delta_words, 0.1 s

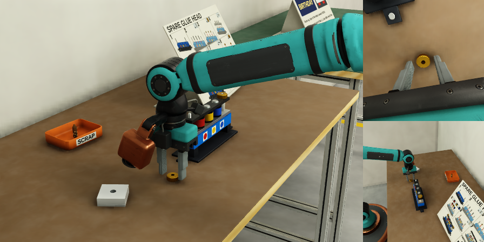R -27 551 1014, 0 100 0, 85 0 -53, 42. Camera 573, 0 39 92, 100 1 0

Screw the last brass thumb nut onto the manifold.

R down 7 away 1
